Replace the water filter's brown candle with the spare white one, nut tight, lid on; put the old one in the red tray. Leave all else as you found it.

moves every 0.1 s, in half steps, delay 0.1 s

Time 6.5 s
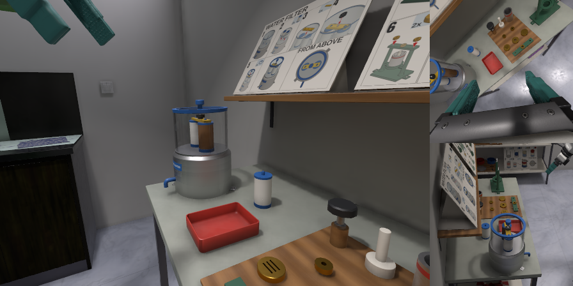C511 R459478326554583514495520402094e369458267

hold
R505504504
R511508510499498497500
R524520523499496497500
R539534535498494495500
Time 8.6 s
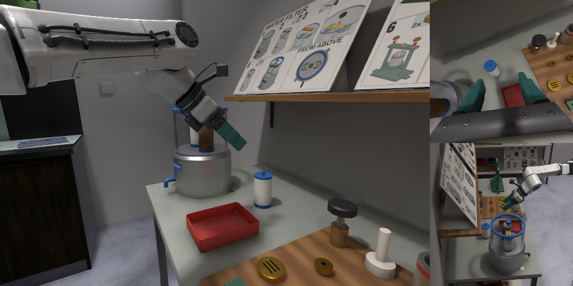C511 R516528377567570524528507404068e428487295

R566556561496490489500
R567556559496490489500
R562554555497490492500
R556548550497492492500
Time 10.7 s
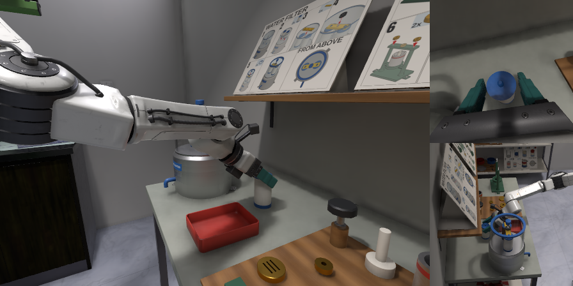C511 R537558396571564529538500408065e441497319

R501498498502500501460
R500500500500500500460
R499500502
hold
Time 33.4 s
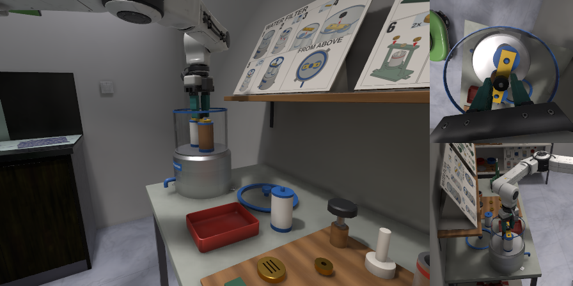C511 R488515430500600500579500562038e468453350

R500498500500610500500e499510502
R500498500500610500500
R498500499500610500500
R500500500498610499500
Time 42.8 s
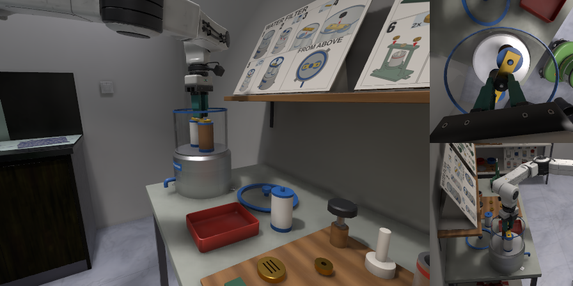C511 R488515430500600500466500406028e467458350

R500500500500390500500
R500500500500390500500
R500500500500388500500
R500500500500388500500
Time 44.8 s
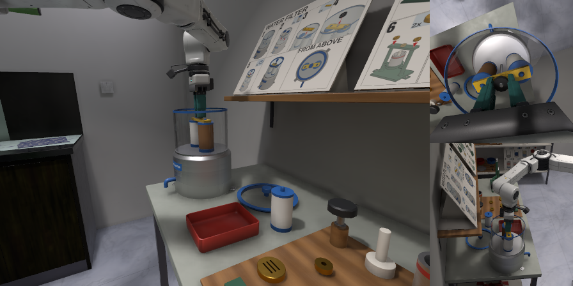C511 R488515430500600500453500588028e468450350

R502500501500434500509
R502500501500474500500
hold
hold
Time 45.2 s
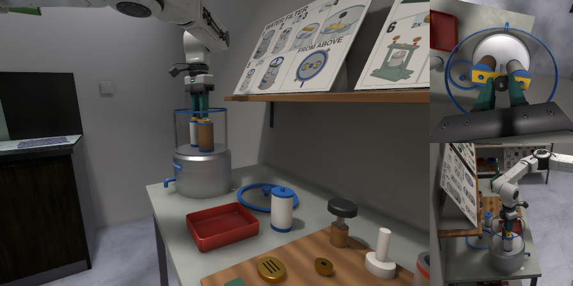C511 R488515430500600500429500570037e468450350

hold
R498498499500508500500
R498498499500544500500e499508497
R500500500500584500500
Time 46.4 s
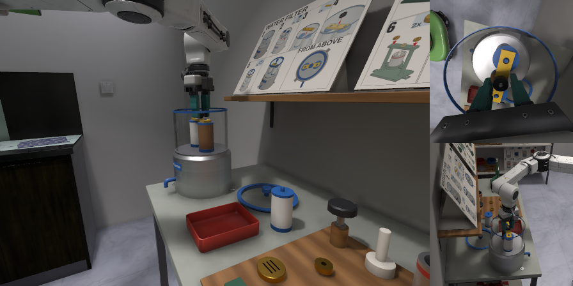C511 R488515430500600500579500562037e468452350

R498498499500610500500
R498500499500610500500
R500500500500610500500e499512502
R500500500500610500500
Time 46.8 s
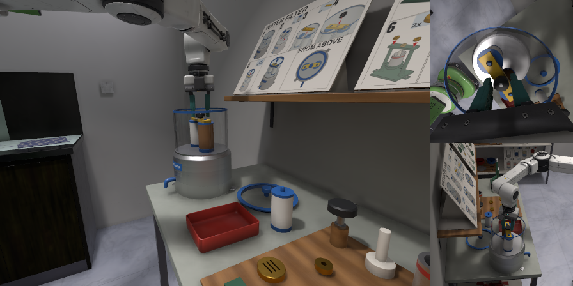C511 R488515430500600500599500487037e468454350

R500500500500612500500
R500498500498612499500
R500498500498610499500
R499500502500610500500
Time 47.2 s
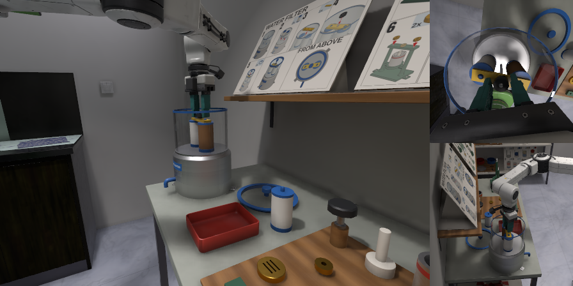C511 R488515430500600500560500420037e468455351

R498500499500610500500e498514499
R498500499500610500500
R500498500500610500500
R500498500500610500500
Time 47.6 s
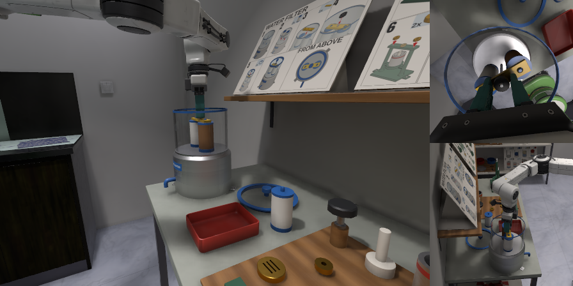C511 R488515430500600500485500401037e468457350

R500500500498610499500
R500500500498604499500
R500500500500568500500
hold
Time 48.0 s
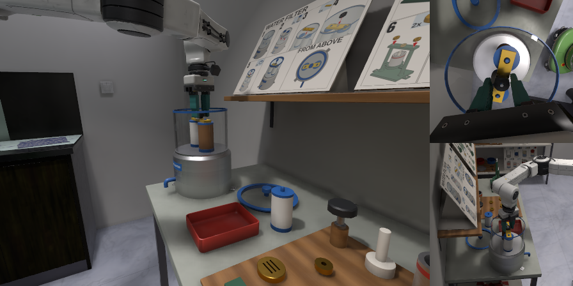C511 R488515430500600500426500432037e467458351

hold
R500498500500500500463
hold
hold
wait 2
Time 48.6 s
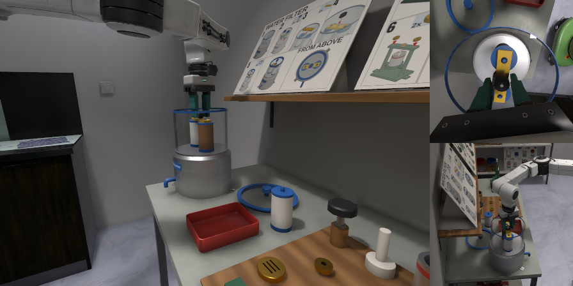C511 R488515430500600500425500434031e467459351

hold
hold
hold
R500498500501456498500e500500500
R500498500501412498500
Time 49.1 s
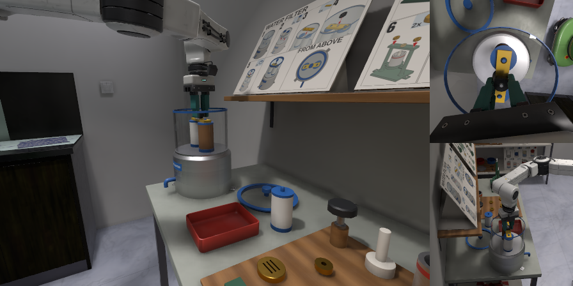C511 R488515430500600500427500432029e467459350

R500498500500392500500
R500498500500390500500
R500498500500390500500
R500498500500390500500
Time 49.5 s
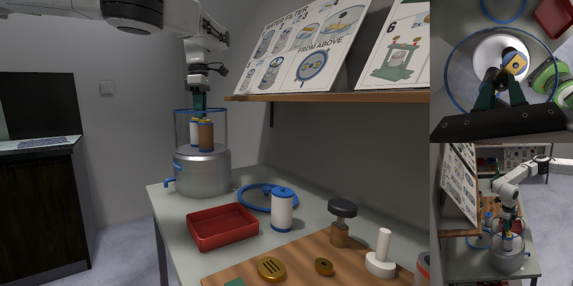C511 R488515430500600500495500400029e468456351

R500498500502390501500
R500498500502390501500e500500500
R500498500500390500500
R500498500502390501500
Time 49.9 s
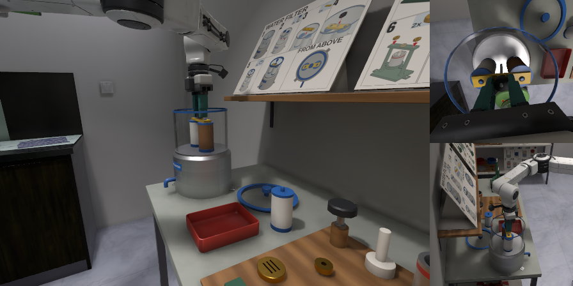C511 R488515430500600500567500426028e468455351

R500498500502390501500
R500498500500390500500
R500498500500390500500
R500498500502390501500
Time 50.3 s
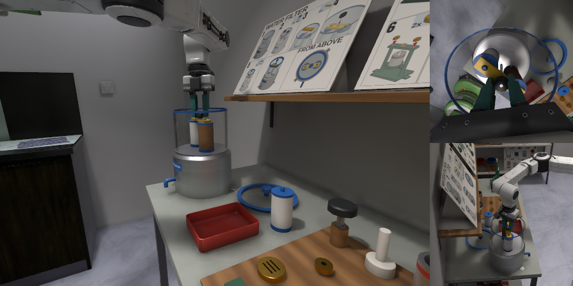C511 R488515430500600500600500496028e468453350

R500498500502390501500
R500498500500390500500
R500498500500390500500e501498503
R500498500500390500500
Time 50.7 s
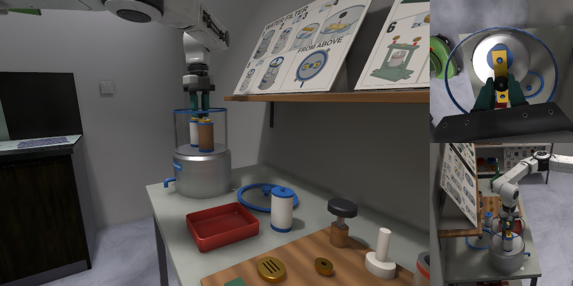C511 R488515430500600500573500568028e468452350

R502498501500390500500
R502498501500390500500
R502498501500388500500
R502496501500386500500
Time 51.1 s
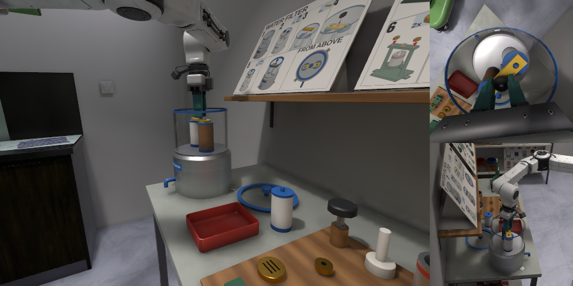C511 R488515430500600500503500600028e468451350

R502494501500386500500
R500494500500394500500e500498500
R500496500500432500500
hold
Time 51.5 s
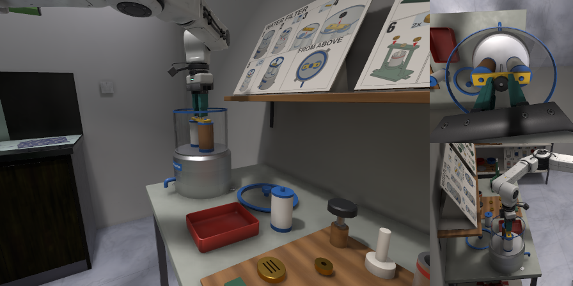C511 R488514430500600500433499574028e468450350

R500500500
R500500500501500498500
hold
hold
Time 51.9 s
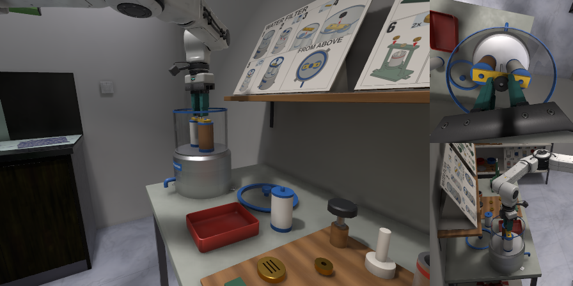C511 R488514430500600500429500571028e468450350

R500488500
R500472500
R498454495500502500500
R492446485500506500500
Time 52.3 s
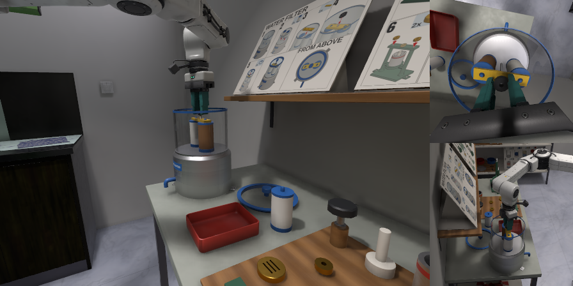C511 R488510430500600501430500571028e468447350

R479450461499516502500
R466462437499526502500
R454476415500536500500
R448488406500540500500
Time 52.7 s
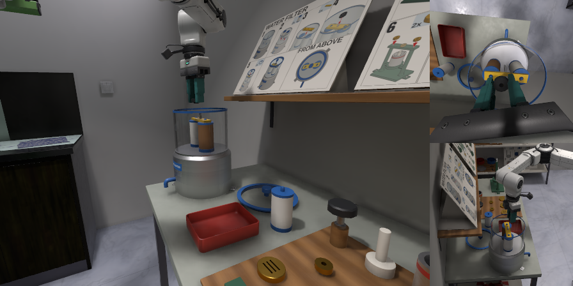C511 R483501421500600501440500580028e466442337

R449508404499546502500e471510404
R451532409499548502500
R456558421499550502500
R463578435499550502500
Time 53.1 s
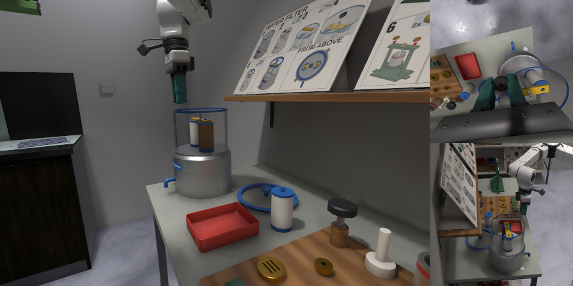C511 R473504402501600501469500595028e460446318

R475596456499550502500
R485606472500548500500
R492610485500546500500e483572489
R495610488500544500500e482576496
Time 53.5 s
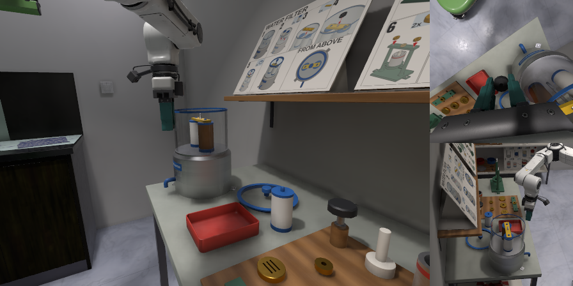C511 R468525393500600500504500600028e455459312

R494610490500544500500e480576499
R495610491501544498500e478572500
R495610491500544500500e474574503
R495608493500544500500e473570505
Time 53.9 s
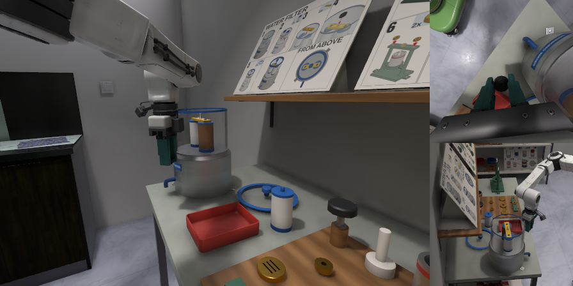C511 R467548391500600500536500593028e450474312

R495600493500536500500e474564507
R496590494499526497500e478554509
R499576497501514498500e481544511
R498562499500506500500e486534511
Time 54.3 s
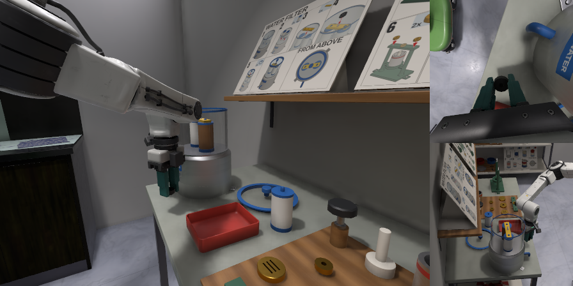C511 R466569390500600500557500582028e446486314

R500542500
R500526500
R500512500
hold
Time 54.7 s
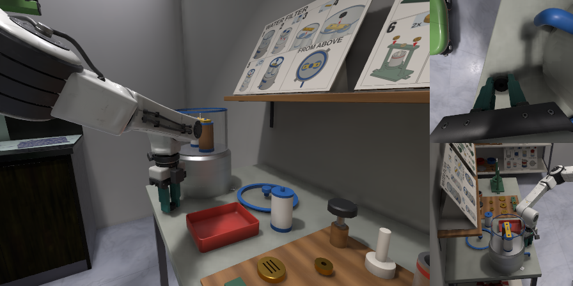C511 R466577390500600500558500581028e445489316

hold
hold
R500498500500500500514
hold
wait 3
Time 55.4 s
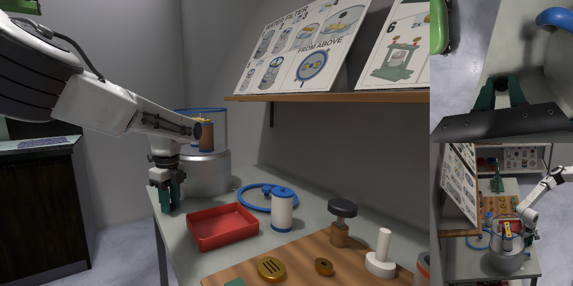C511 R466577390500600500558500582032e445489316

hold
hold
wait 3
R500488500
R500470500
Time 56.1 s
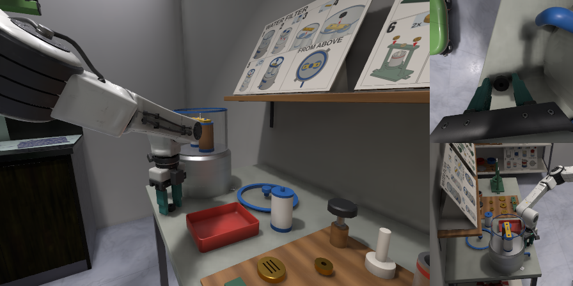C511 R466577390500600500558500582042e445489316

R501444498501502498500
R504420497500504500500
R512402495500506500500e512456479
R518392491500510500500e511452478
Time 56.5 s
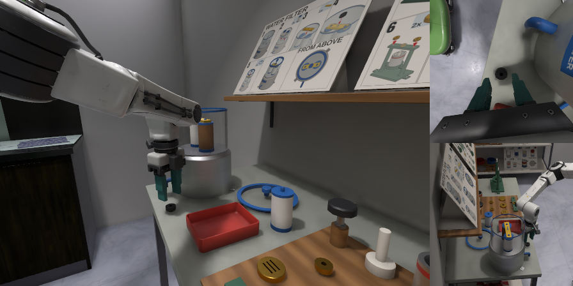C511 R467561390500600500560500580042e447481312

R521388488500512500500e511448478
R522388491500514500500e514444485
R524390496499514502500e517446493
R523388502499516502500
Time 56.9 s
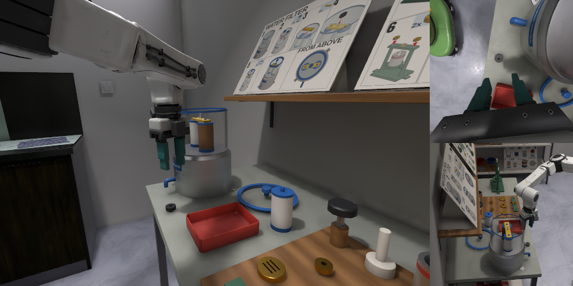C511 R472538388500600500567500574042e450470309

R524388510500518500500
R525390517500518500500
R525394526500518500500
R525402535500518500500
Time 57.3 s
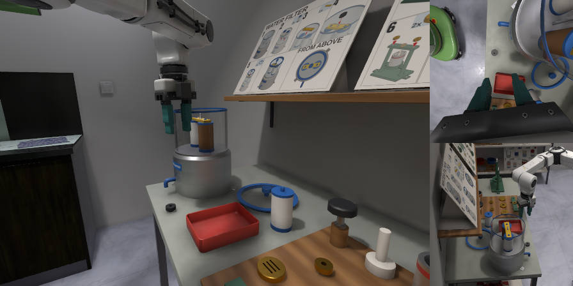C511 R477515391500600500576500565042e455458311

R525418550500518500500
R526438566500518500500e536470564
R525464586500518500500e537484583
R524484596500518500500e536492595
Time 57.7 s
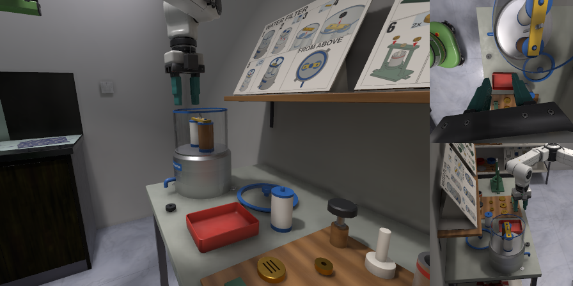C511 R483502404500600500584500554042e462451324

R522502604500516500500
R520516605500516500500
R518530591501514498500
R513542569501510498500
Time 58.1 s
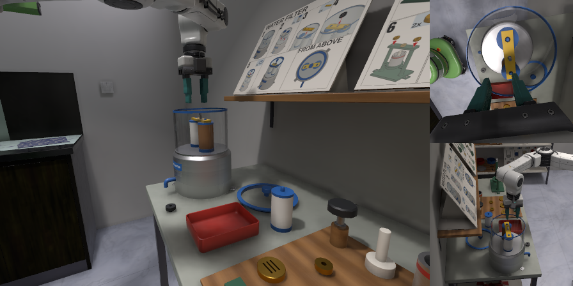C511 R487504425499600500590501544042e468451345

R508554539
R503560517
R503550504
R500536500
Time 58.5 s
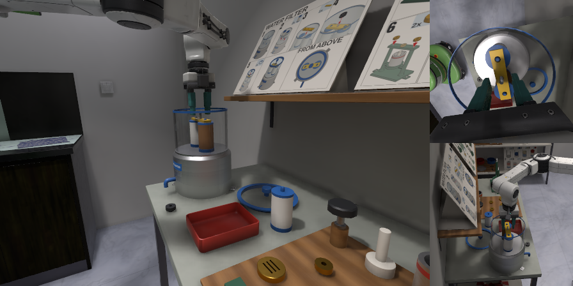C511 R488515430500600500591500542042e468456350

R500518500
hold
hold
R500500500
R500502500500502500460
